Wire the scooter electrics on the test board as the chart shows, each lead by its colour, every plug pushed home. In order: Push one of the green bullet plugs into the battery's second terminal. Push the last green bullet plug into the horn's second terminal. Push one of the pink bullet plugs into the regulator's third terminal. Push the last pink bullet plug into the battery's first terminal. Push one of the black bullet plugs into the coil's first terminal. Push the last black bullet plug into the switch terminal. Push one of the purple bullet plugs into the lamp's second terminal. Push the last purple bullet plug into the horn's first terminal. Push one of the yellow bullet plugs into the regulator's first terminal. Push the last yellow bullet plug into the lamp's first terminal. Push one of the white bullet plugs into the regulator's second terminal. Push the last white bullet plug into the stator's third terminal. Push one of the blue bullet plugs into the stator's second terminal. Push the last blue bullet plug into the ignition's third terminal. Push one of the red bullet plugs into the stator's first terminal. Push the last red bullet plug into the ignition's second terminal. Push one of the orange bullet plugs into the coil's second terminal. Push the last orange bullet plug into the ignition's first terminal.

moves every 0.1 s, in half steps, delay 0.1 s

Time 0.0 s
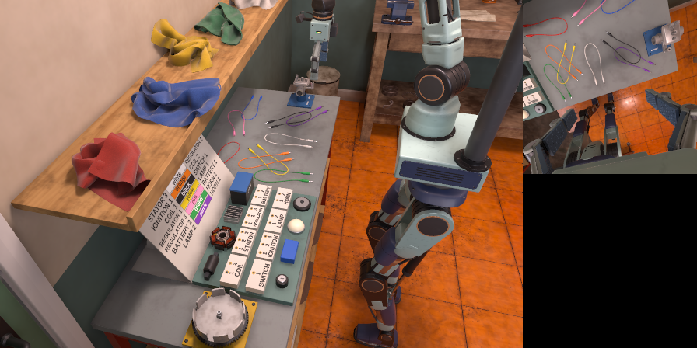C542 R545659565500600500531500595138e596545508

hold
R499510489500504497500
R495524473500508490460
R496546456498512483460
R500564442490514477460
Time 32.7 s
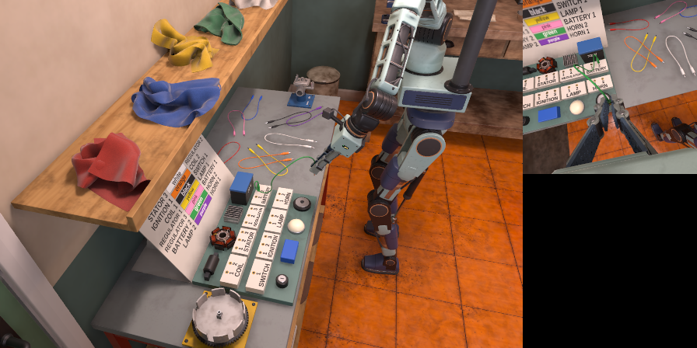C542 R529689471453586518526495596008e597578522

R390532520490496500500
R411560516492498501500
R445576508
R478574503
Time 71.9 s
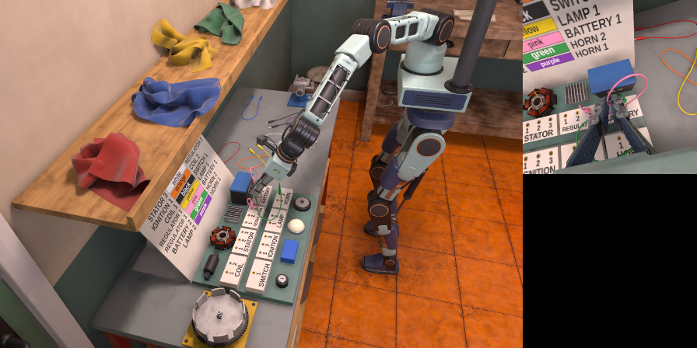C542 R489714472450586513524500597008e574613522

R500520500
R503520500
R503524500
R503528500
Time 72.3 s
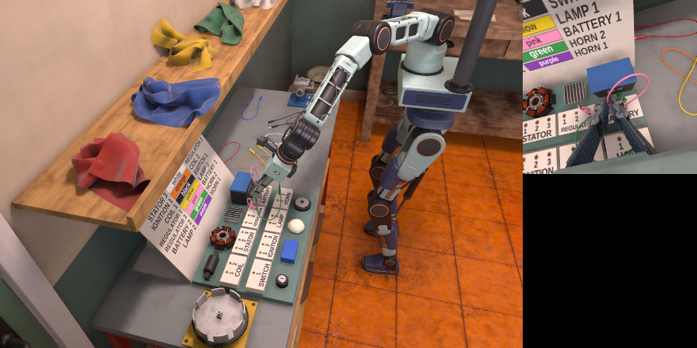C542 R490715472450585513524500597008e575614521

R503532500
R503534500
hold
R503534500
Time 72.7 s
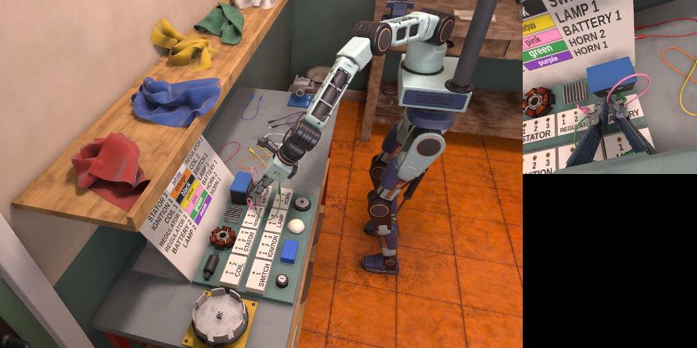C542 R490716472449585513524500597008e575615521

hold
hold
hold
R504536501
R504538501
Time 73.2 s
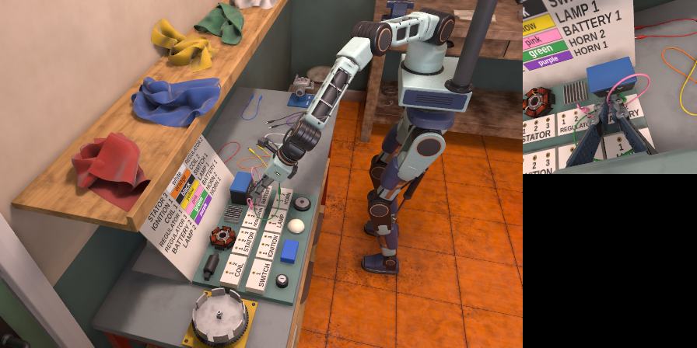C542 R490716472449585513524500597008e575615521

hold
hold
R504520501
R502506501501500496510
R502502501501500496509
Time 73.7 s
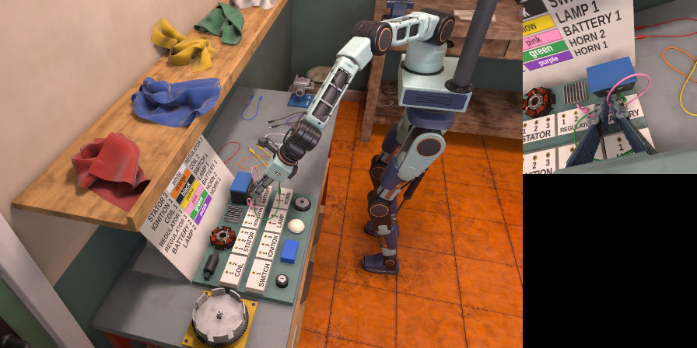C542 R490716472449585513524500597008e575614521

hold
R499498502500500500500
hold
hold
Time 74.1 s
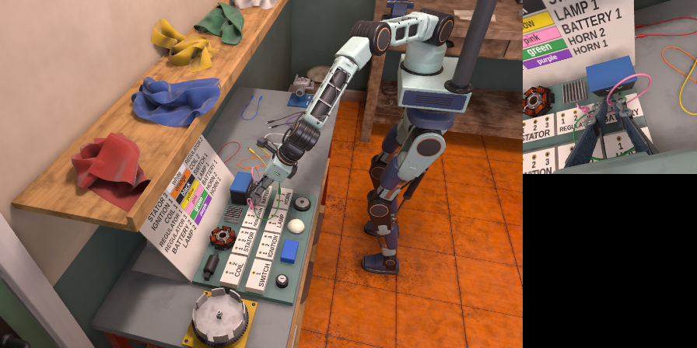C542 R490716472450586513524499597016e575614521

hold
hold
R507484498
R512472497500500500483
R510476497
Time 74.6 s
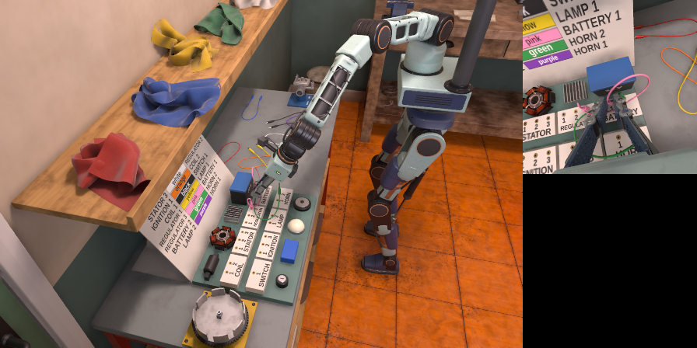C542 R491713472450586513524499597016e575610522

hold
hold
hold
hold
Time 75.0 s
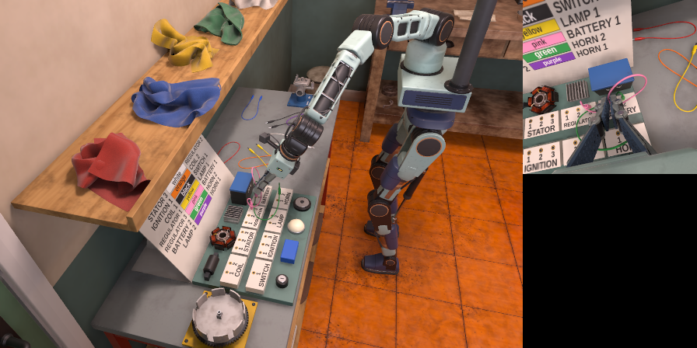C542 R491712472450586513524499597004e576610522

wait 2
R500506500
R500508500
R500514500
R500518500
R503522500
R503526500
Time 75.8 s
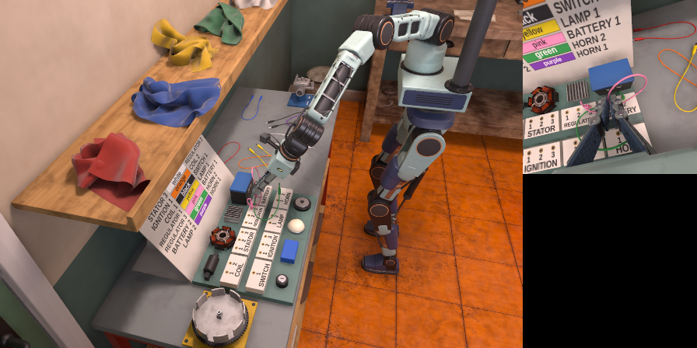C542 R491712471449585513524500597004e576610521

R504528501
R503532502
hold
hold
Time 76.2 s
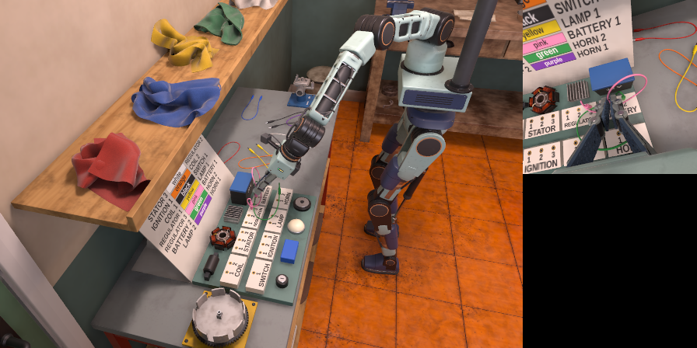C542 R492712471448585513524500597004e576610521

R503534502
R503536502
R503538502
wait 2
R503522502
R503508502501500493510
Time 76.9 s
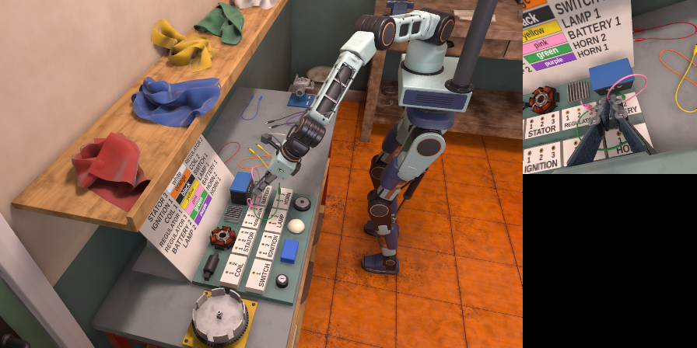C542 R492712471448585513524500597004e576610521

R503504502501500496509
R500500500
hold
hold
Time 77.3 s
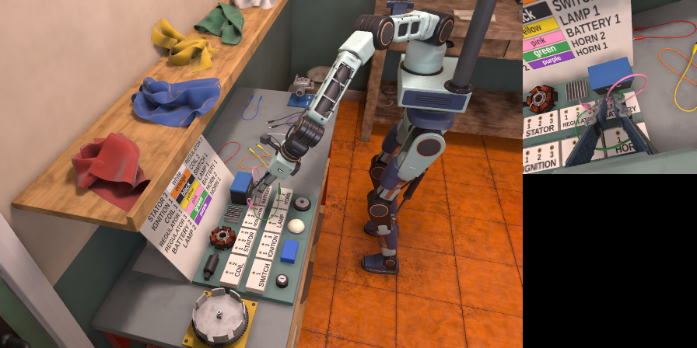C542 R492712471450586513524499597015e576610521

hold
hold
hold
R490510503
R483518505
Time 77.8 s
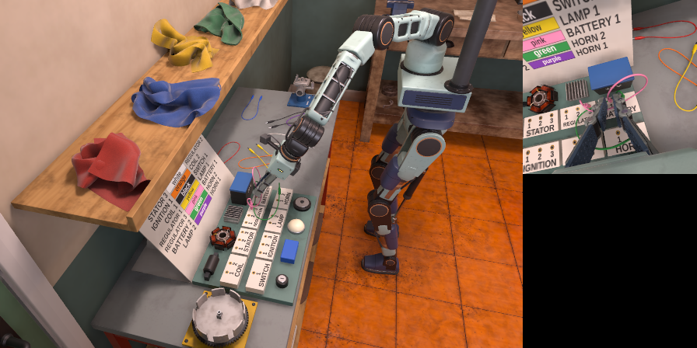C542 R491713471450586513524499597015e576611521

R486520505
R496516502
R500512500
R500510500
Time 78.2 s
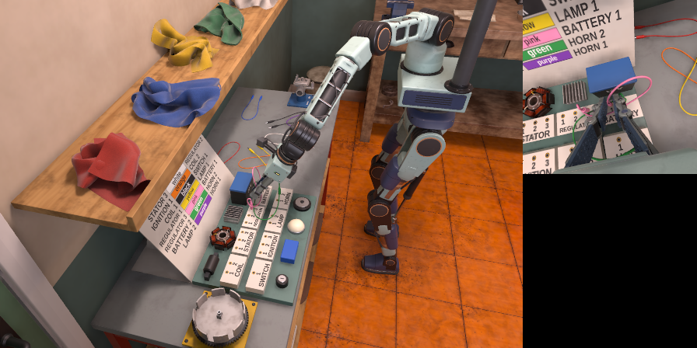C542 R490716472450586513524499597015e575614521

R497506500
R494504501
R493504502
R492504504
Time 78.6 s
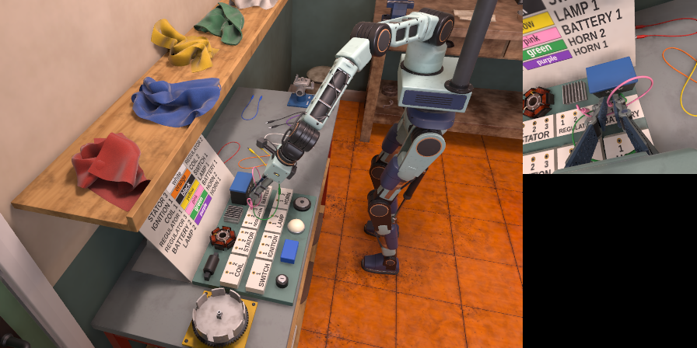C542 R489716472450586513524499597015e575615521

R489504504
R489502504
R492484504
R496468505
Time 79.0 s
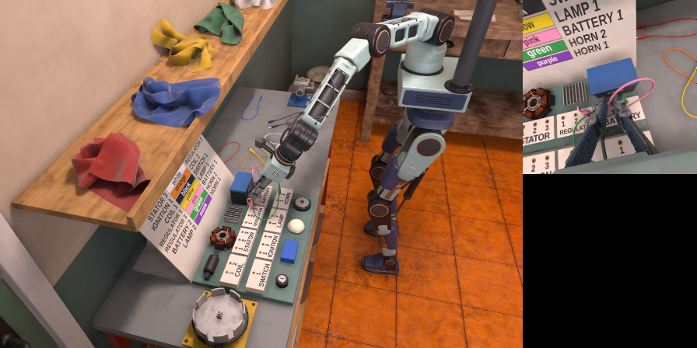C542 R488715472450586513524499597015e574615522

R511470499500500500500
R525486494500500500485
R522498494
R507502498
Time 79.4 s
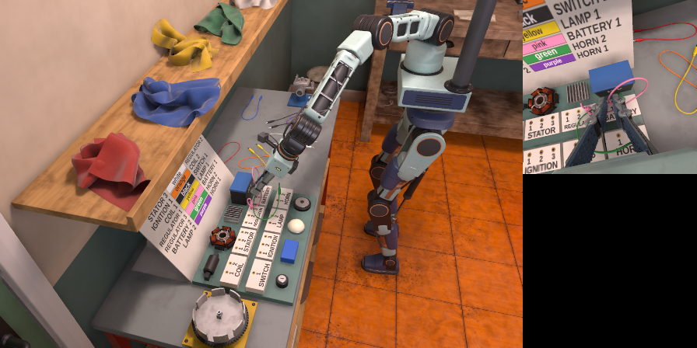C542 R491712472450586513524499597005e576609521

hold
hold
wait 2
R503506500
R503510500
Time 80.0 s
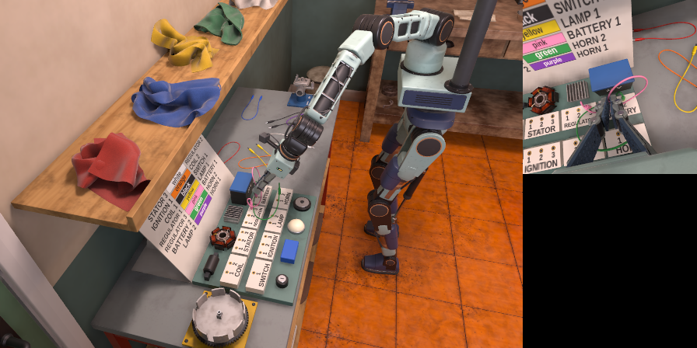C542 R491712472450586513524499597004e576609521

R501514498
R501518498
R503522500
R503526500
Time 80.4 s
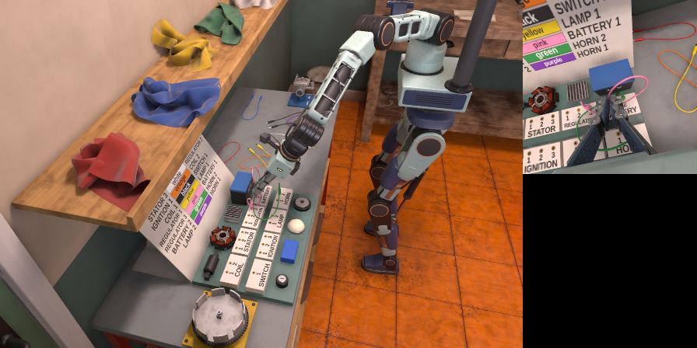C542 R491712471449585513524500597004e576610521

R503528500
R503532502
R503532502
hold
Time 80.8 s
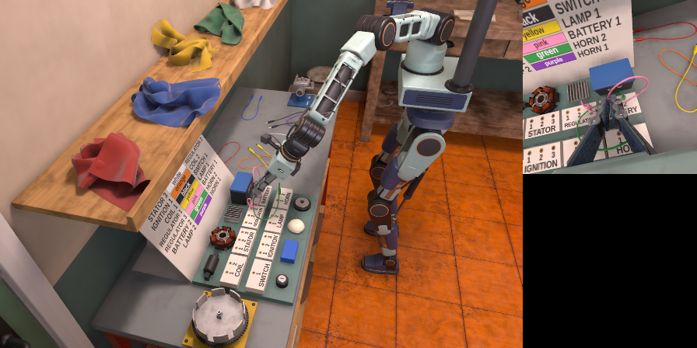C542 R491712471448585513524500597004e577610520

hold
R502518501
R502506501501500493516
R502504501
R502504501500500497500
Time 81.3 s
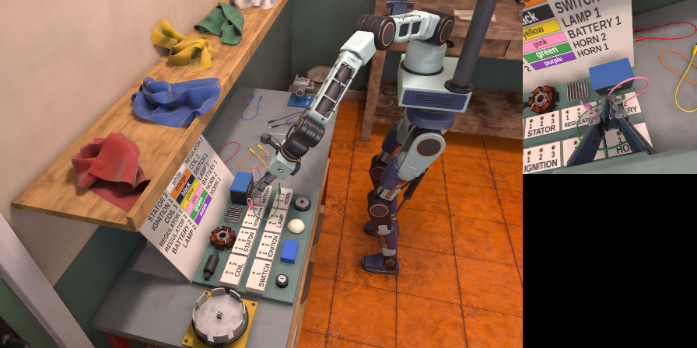C542 R492712471450586513524499597009e576610521

hold
hold
hold
hold
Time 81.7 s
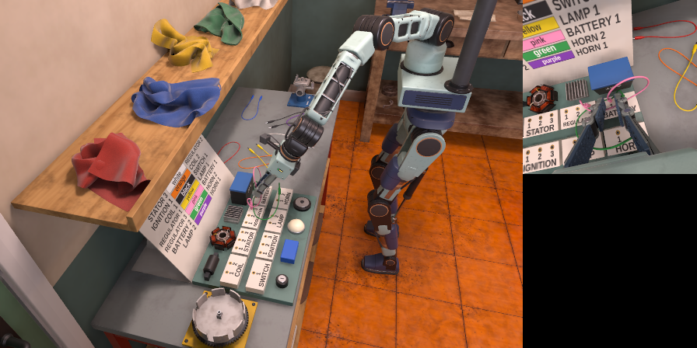C542 R492712471451586513524499597022e576610521

hold
R492508501500500500493
R485518503500500500490
R488522503
R496518502
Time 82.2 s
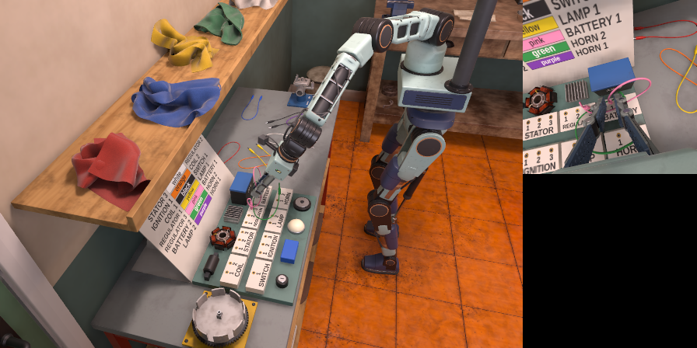C542 R490715472451586513524499597012e575614521

R500510500
R500506500
R497504500
R494502501
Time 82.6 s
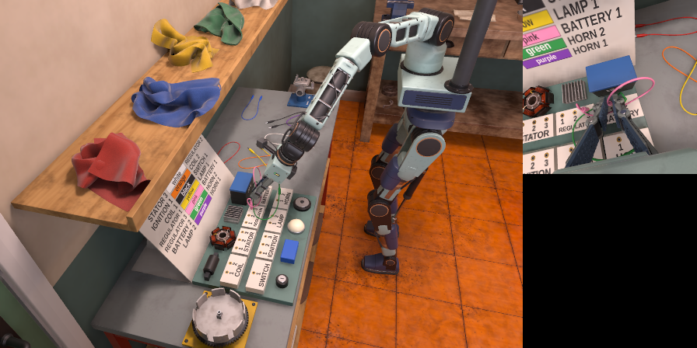C542 R490717472451586513524499597012e575615521

R490500503
R489500504
R489500504
R489500504
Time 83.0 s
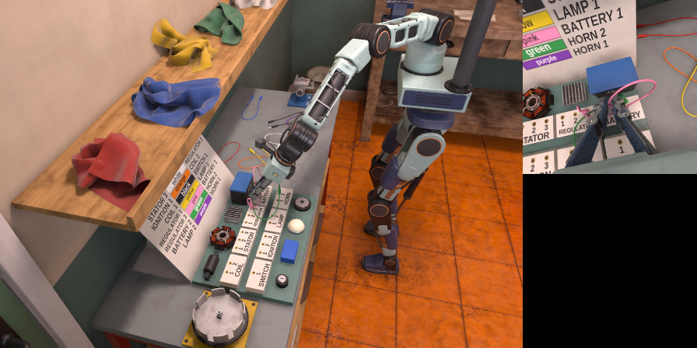C542 R488717472451586513524499597012e574616521

hold
hold
hold
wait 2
R496484502500500500505e494490511
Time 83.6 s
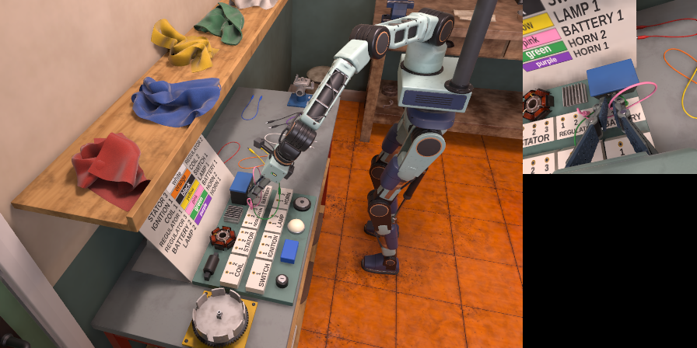C542 R488717472451586513524499597012e574616521

R499468502
R511470499
R525486494
R523500493
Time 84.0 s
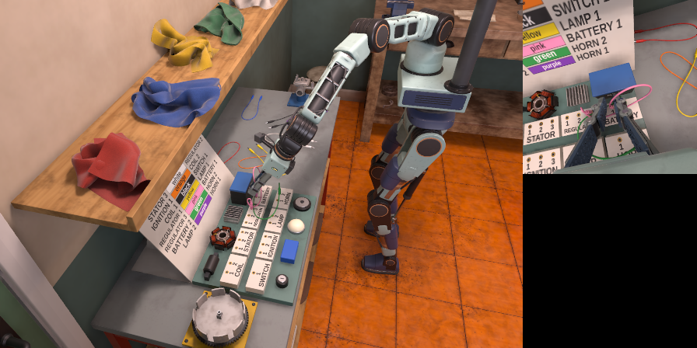C542 R490712472451586513524499597017e575611522

hold
hold
hold
hold
hold
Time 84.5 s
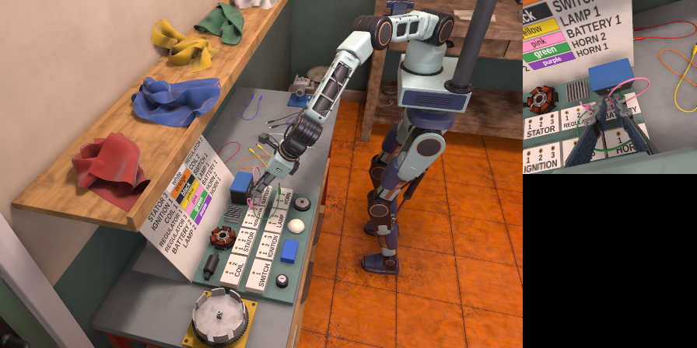C542 R491712471451586513524499597017e575610522

R502498501500500500483
hold
hold
hold
hold
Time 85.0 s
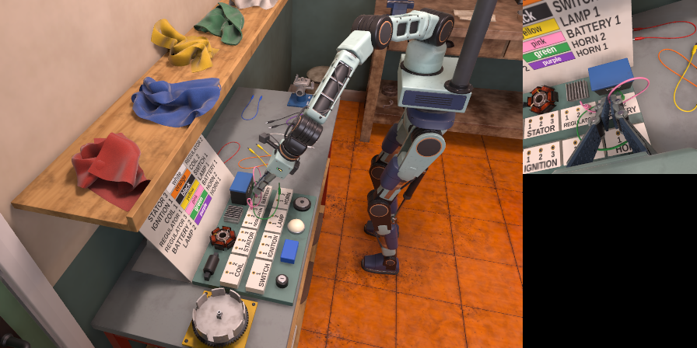C542 R491712472451586513524499597005e575610522

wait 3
R500504500
R500508500
R500512500
R501516498
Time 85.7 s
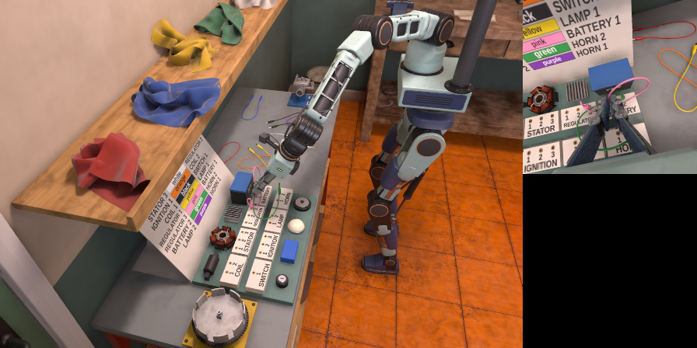C542 R491712471450586513524499597004e575610522

R503520500500500500500
R503524500
R503524500
R503526500
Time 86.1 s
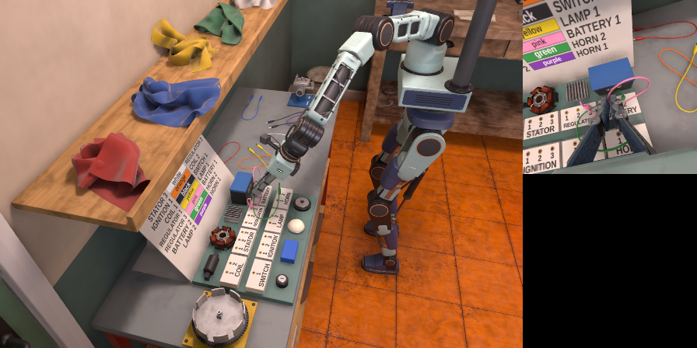C542 R491713471449585513524500597004e576611521

hold
R504528501
hold
hold
R503516500
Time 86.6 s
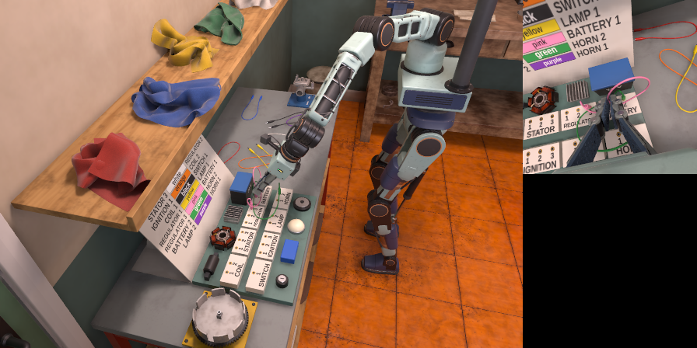C542 R491713471449585513524500597004e576611521

R503504500501500496516
R503502500
hold
hold
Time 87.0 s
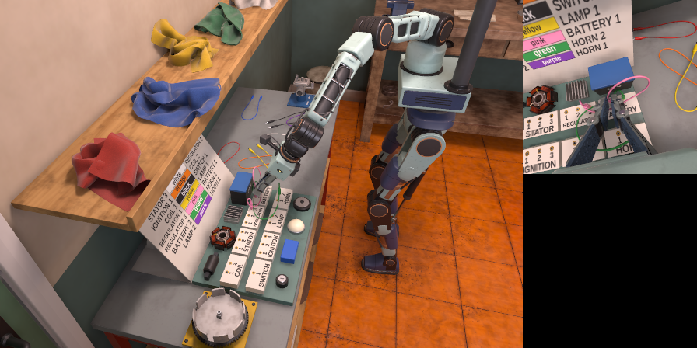C542 R492713471450586513524499597019e576611521

R500500500
hold
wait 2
R503482500
R507462498
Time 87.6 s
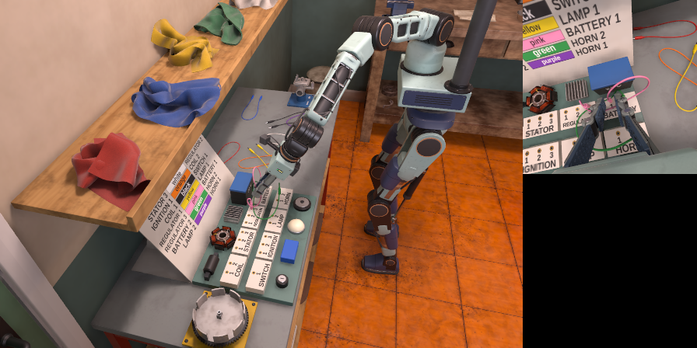C542 R492713471450586513524499597022e576609522

R511440496
R517430495
R519418495
R522412494
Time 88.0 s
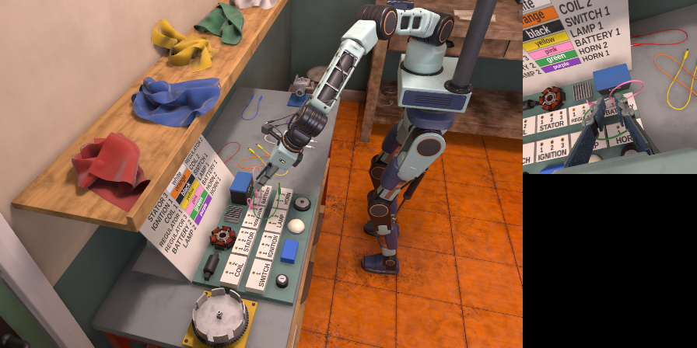C542 R494699470450586513524499597022e579598523

R521424496
R517440495
R510460497
R507472498
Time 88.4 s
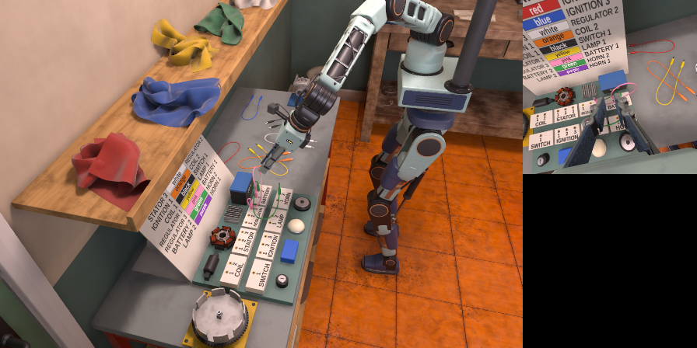C542 R498684469450586513524500597022e582589525

R503488500
R500496500
hold
hold
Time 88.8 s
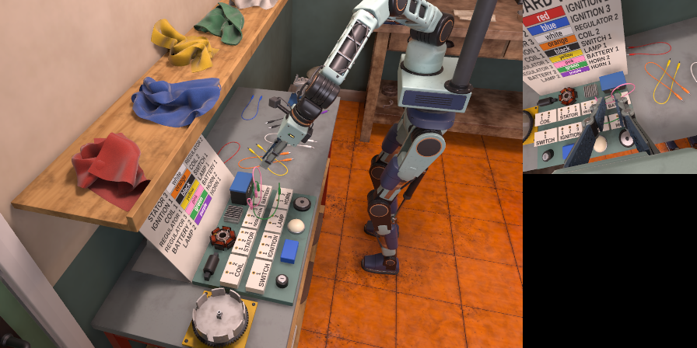C542 R499681469450586513524499597022e583588526

R500500500
B500502500
B499505500
B498508500
B497511500
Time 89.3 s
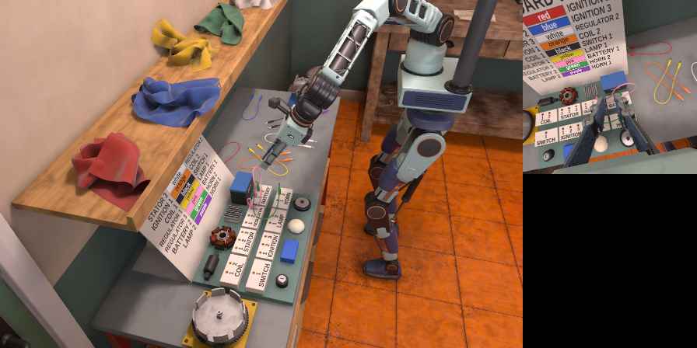C542 R499681468450586513524499597022e583588524

B497515500
B496518500
B495520500
B494523500
